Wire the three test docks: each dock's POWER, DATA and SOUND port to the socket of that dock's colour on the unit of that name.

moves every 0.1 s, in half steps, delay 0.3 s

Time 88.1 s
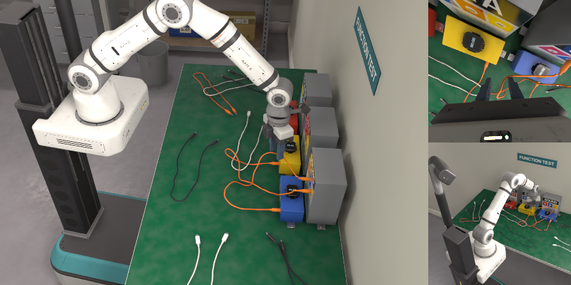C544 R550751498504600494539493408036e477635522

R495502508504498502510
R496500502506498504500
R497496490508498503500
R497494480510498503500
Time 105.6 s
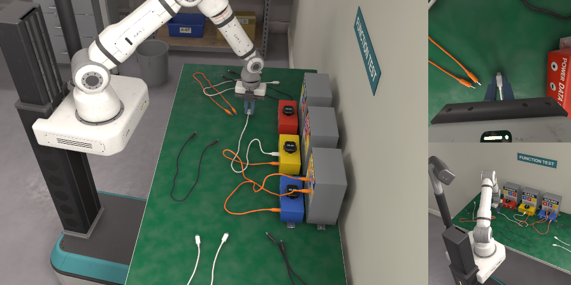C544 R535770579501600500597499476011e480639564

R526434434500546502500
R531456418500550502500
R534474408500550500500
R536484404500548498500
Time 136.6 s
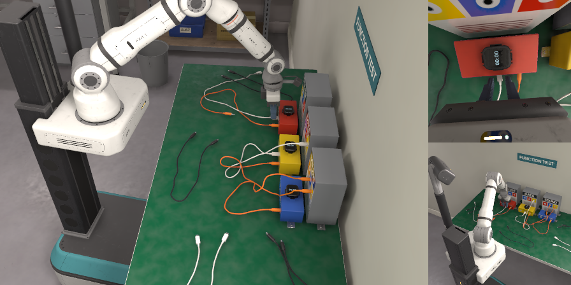C544 R556765570510600499495499400025e485643558

R465504580500430504500
R465504580498428504500
R465504580498428502500
R465504580500428502500
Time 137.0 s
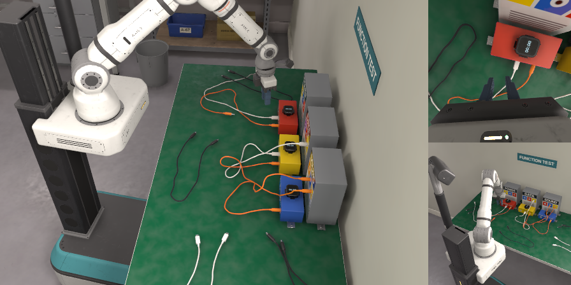C544 R548760586507600502542499409025e479638564

R465506578500428502500
R463504579498428502500
R463504580498426502500
R465504580498426502500
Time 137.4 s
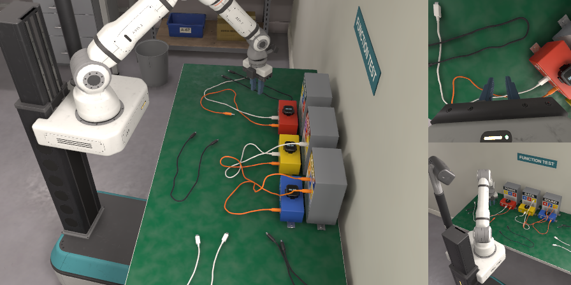C544 R541761601504600504579499438025e477639573

R465504578498428500500
R465504576498428500500
R465504578498428500500
R465506578498428500500
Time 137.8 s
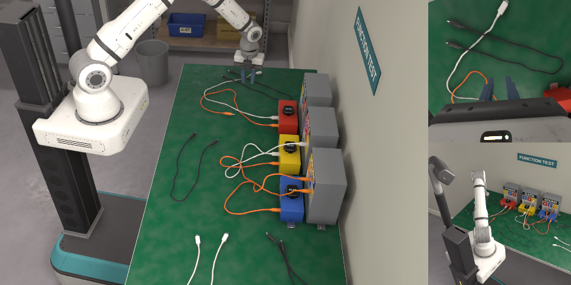C544 R533762619501600503599499489025e474641583

R467504578498428500500
R467504578498430498500
R467504576500432498500
R468504570500436500500
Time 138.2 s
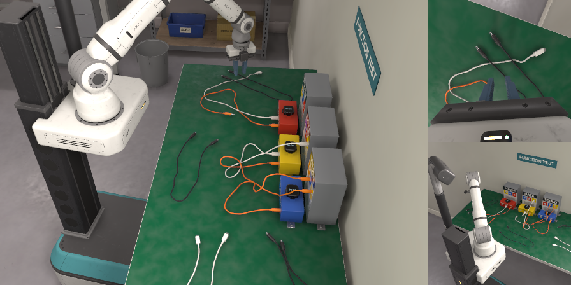C544 R526763635500600501591500542025e470644593

R477502552500450500500
R486502533500468498500
R493500516500484498500
hold
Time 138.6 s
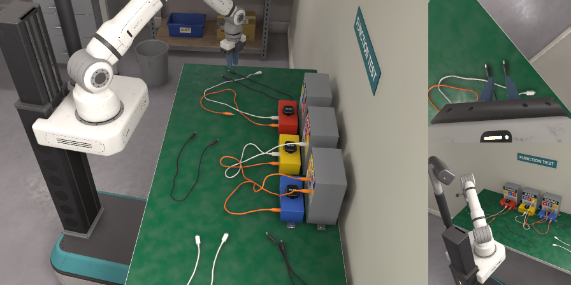C544 R519764651500600500561500580025e466648601

hold
hold
hold
R504510500500506500500
R508522501500510500500
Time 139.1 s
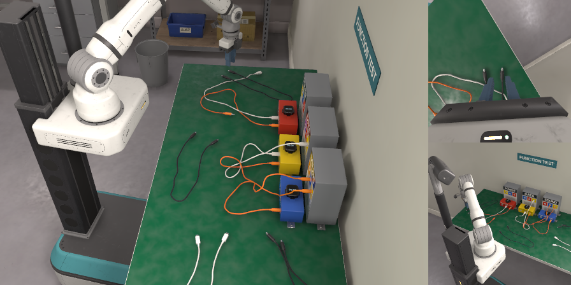C544 R519764652501600500557500582025e465649602

R512536501500514500500
R514546501500516500500
R508542499500512500500
R502530500
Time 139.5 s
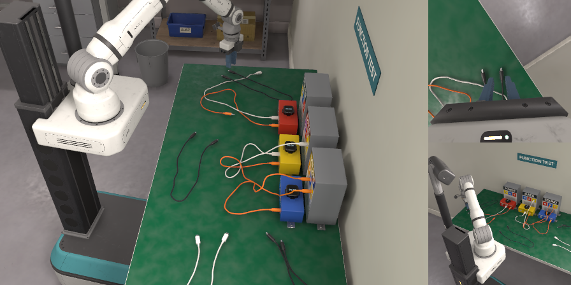C544 R520769652501600499562500578025e467652603

R500518500
R500512500
R500508500
hold
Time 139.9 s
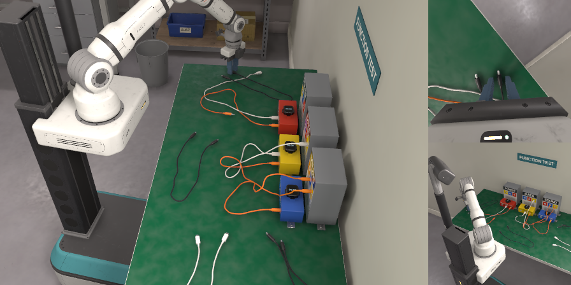C544 R521776652501600499566500575025e469657605

R500500500500500500475
hold
hold
hold
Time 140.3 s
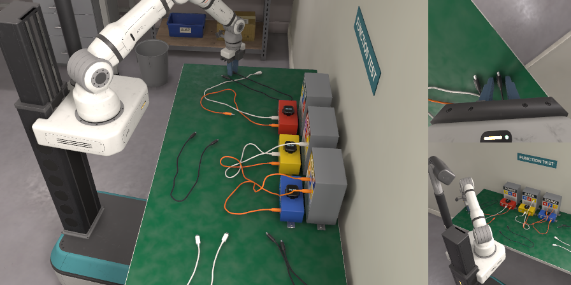C544 R522777652501600499566500575020e470658605

hold
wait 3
R500486498502506502500
R502468494502516502500
R507444482502532502500
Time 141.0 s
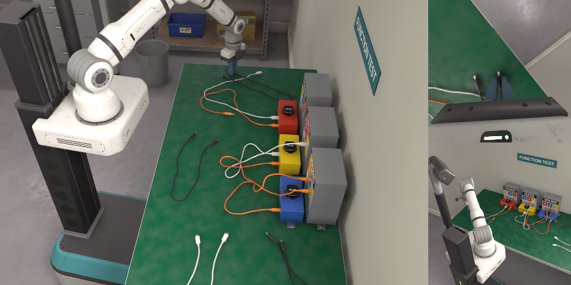C544 R522777652501600500566500575009e470658605

R512430469502548502500
R517438455502560502500
R523456444502566502500
R526478436502568502500
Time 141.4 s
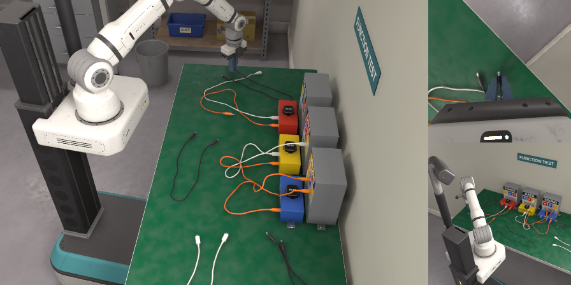C544 R523766649500600502582499558009e469650600

R528494430502568502500
R530502428500570500500
R530504428500570500500
R530506428500568500500
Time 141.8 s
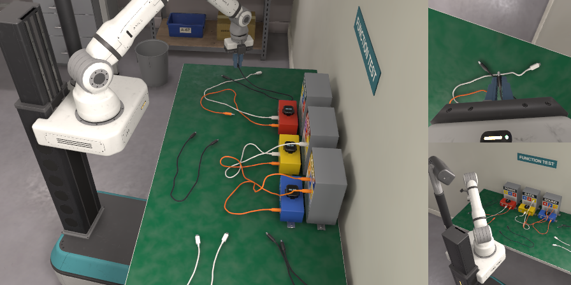C544 R527761637500600504598500517009e470643591

R529506426500568500500
R529506426500570498500
R529506426500570498500
R529504426500570500500
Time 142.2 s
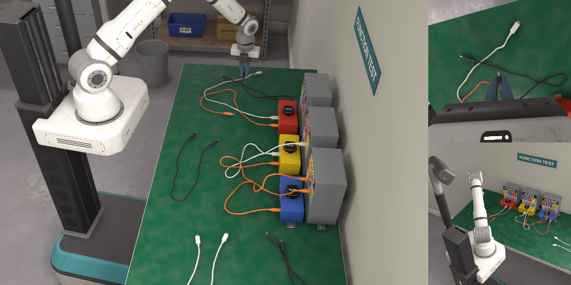C544 R534762622502600504594500466009e474641583

R529506426500570500500
R529506426500568498500
R530506428500568498500
R534510428500570498500
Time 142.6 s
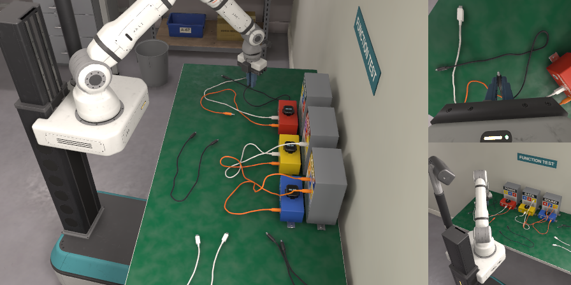C544 R540763605504600503564500423009e477640575

R535516428500566498500
R536526440500554500500
R537532454500542500500
R530532474500524498500
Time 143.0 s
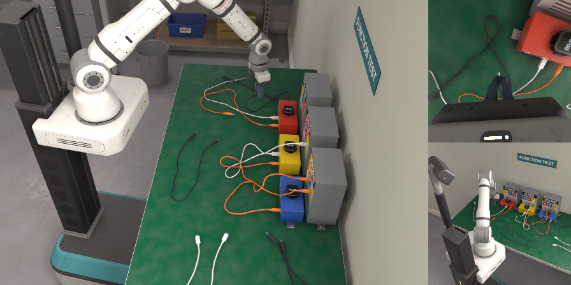C544 R547765590507600501518500402009e481642568

R521526489500510498500
R510514497
hold
R500500500
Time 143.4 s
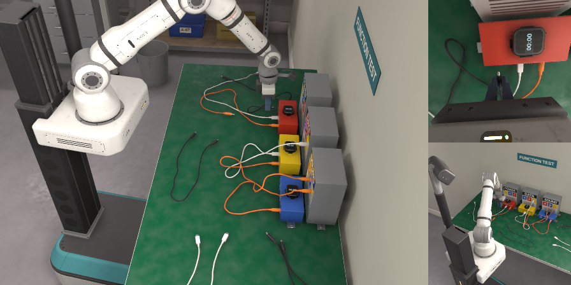C544 R554771581507600499492500400009e487649565

hold
hold
R506500502500500498500
R512500501
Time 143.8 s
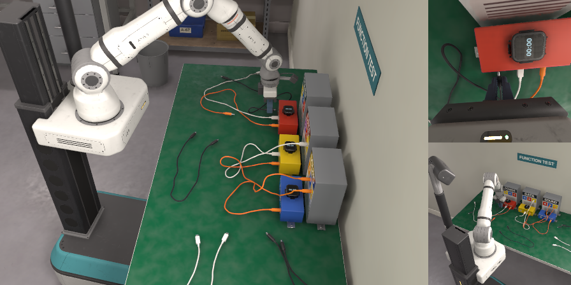C544 R555773581507600499491500400009e487649565

R514500499498500498500
R510500499
R508500499500500498500
R510500499
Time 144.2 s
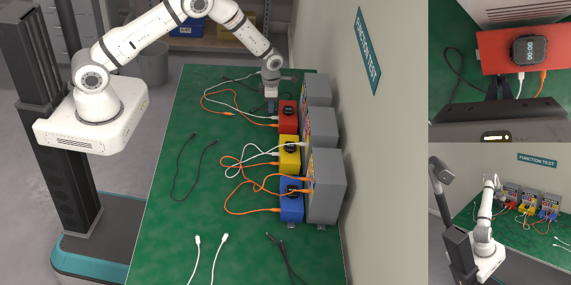C544 R557773581508600499491499400009e488650565

R512500499
R512500499
R514500499500500496500
hold
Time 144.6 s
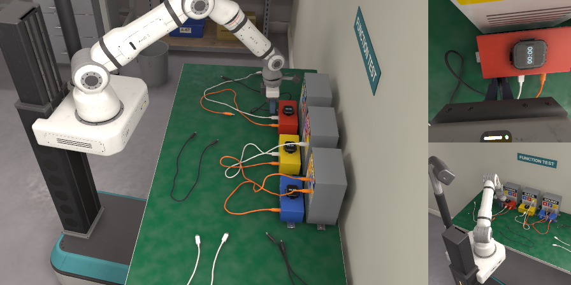C544 R558773581508600499491499400009e488651565

hold
R516500499
R522500499
R526500498500500494500
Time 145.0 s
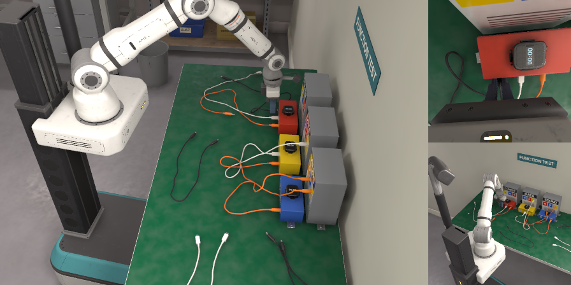C544 R558773581508600498491499400009e488651565

R530500496
R526500498501500492500
hold
R516500499500500494500
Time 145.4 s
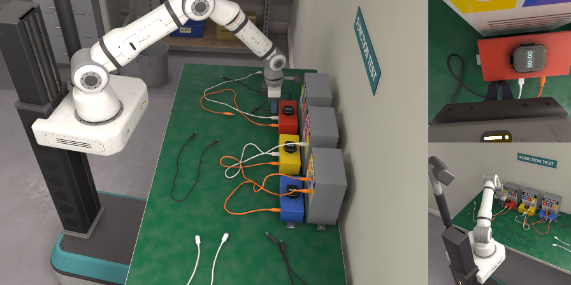C544 R559773581508600498491499400009e489652565

R506500500500500496500
R502500500500500498500
R498500500
hold
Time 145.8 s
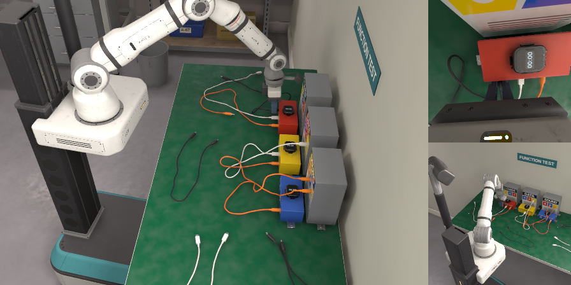C544 R559773581509600498491499400009e489652565

hold
R498500500500500500516
hold
hold
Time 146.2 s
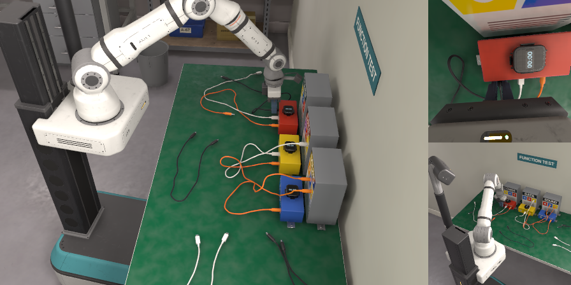C544 R559773581509600498491499400009e488651565

hold
hold
hold
R500500500503500510493
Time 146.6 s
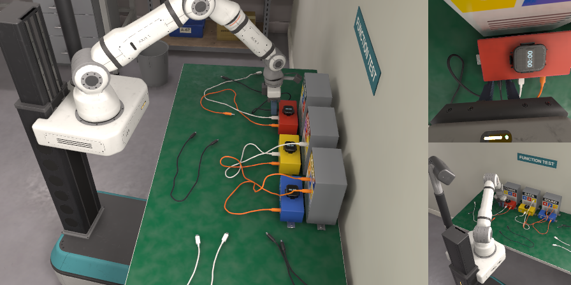C544 R559773581509600498491499400025e488651565

R500500500503500518475
R500502500501500514500
hold
hold
hold
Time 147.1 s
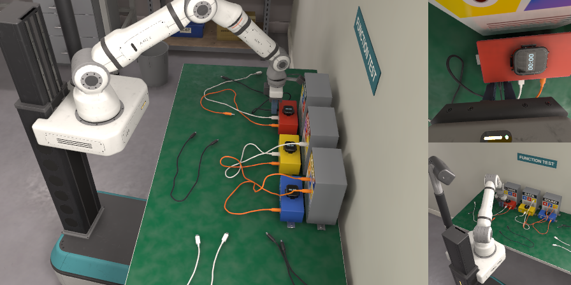C544 R559773581500600499491499400010e490655564

hold
R506500500500500498500
R512500499500500496500
R518502497
R524502496500500494500
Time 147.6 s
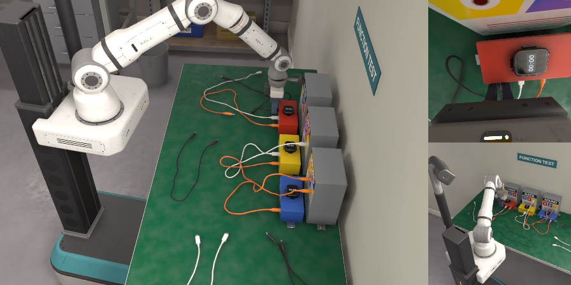C544 R559773581500600499491499400009e490655564

R526502496
R524502496
R516502499500500494500
R506500500502500496500
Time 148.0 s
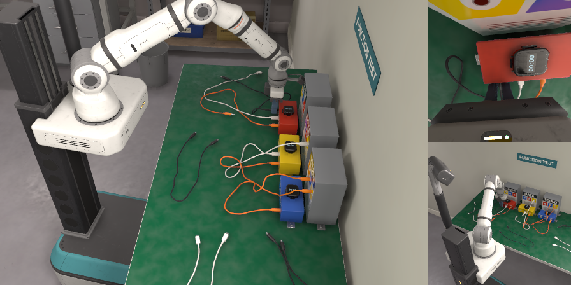C544 R559773581500600499491499400009e491656564

R502500500502500498500
R498500500500500500500
hold
hold
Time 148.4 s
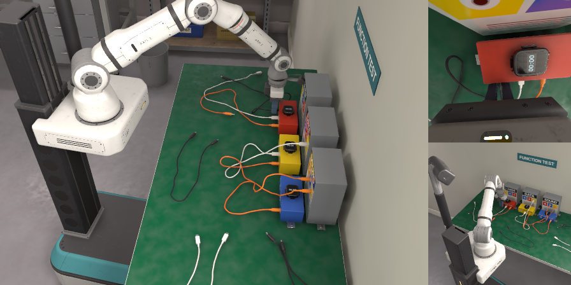C544 R559773581500600500491500400009e490655564

R498500500500500500516
hold
hold
hold
hold
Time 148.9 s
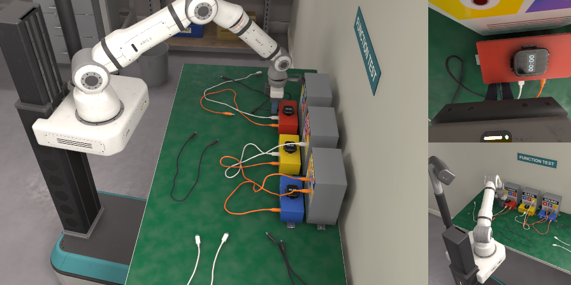C544 R559773581500600499491499400017e490655564

hold
R496482500
R490462499500498500500
R480438495500496500500
R465428486500490500500
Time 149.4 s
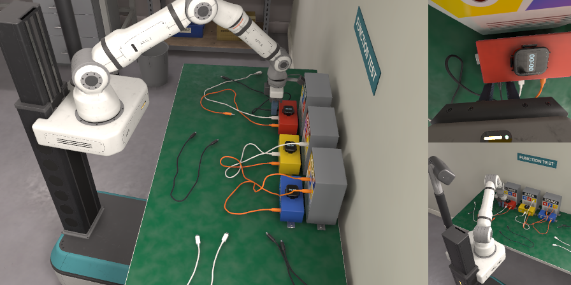C544 R559772581500600499491499400025e490654564

R448450469500478500500
R435484454500468500500
R431506448500464502500
R431508448500462502500
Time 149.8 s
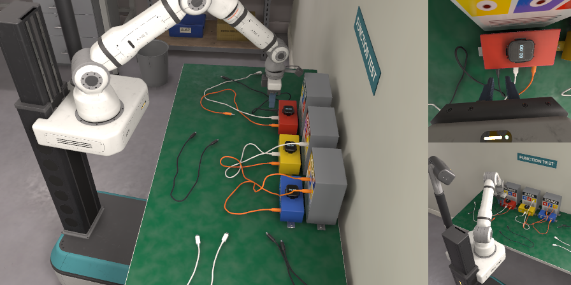C544 R553760579501600500497500400025e482641562

R430506446500462500500
R430506446500462500500
R428508446498462500500
R430508446498462500500
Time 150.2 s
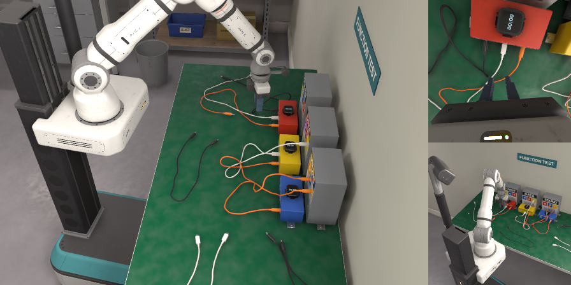C544 R538761568500600500524500403025e476632556

R430506446500464502500
R430506446500464502500
R431506448500462500500
R435506452500464500500
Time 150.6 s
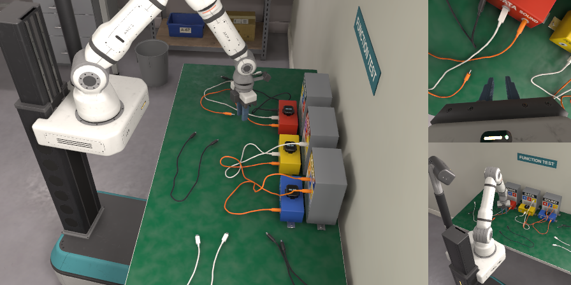C544 R523763556501600500551499414025e471626550

R449504461498472500500
R466504474498482502500
R483502487
R494500496500498500500
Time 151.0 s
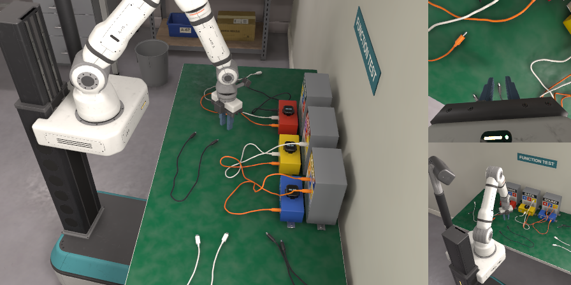C544 R507764544501600500573499432025e467622544

R500500500
hold
R500502500
R494508496500504500500
